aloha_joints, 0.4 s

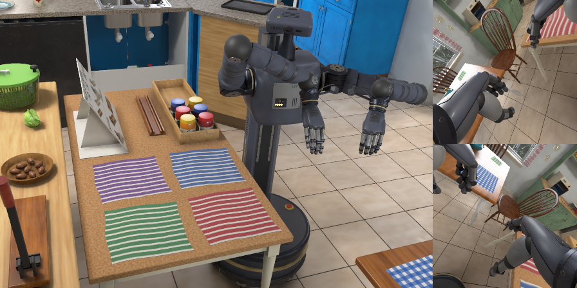R joints 136 12 -110 125 87 -72 113, 399 13 179, 0 0 -100, 100 -4 0, 96, tips 15 -12 123, 21 106 124, 4 106 126, -12 107 121, -28 104 102. L joints 83 64 -63 128 81 -76 32, 453 188 178, 0 0 -100, -85 53 0, 40, tips 15 -19 125, 21 -74 125, 4 -74 125, -12 -75 122, -27 -77 109. Torso joints 582. Base. Camera 1730 -685 1035, -83 21 -52, 21 98 5
[1.455, 1.119, -1.104, 2.234, 1.418, -1.334, 0.554, 0.41, 0.015, -0.019, 0.125, 0.021, -0.074, 0.125, 0.004, -0.074, 0.125, -0.012, -0.075, 0.122, -0.027, -0.077, 0.109, 2.370, 0.217, -1.916, 2.183, 1.524, -1.248, 1.979, 1.00, 0.015, -0.012, 0.123, 0.021, 0.106, 0.124, 0.004, 0.106, 0.126, -0.012, 0.107, 0.121, -0.028, 0.104, 0.102, 0.582, 0.000, 0.000, 0.000]

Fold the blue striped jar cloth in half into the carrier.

[1.455, 1.119, -1.104, 2.234, 1.418, -1.334, 0.555, 0.41, 0.015, -0.019, 0.125, 0.021, -0.074, 0.125, 0.004, -0.074, 0.125, -0.012, -0.075, 0.122, -0.027, -0.077, 0.109, 2.370, 0.217, -1.917, 2.183, 1.526, -1.250, 1.982, 1.00, 0.015, -0.013, 0.123, 0.021, 0.106, 0.124, 0.004, 0.106, 0.126, -0.012, 0.107, 0.121, -0.028, 0.104, 0.102, 0.582, 0.000, 0.000, -0.211]
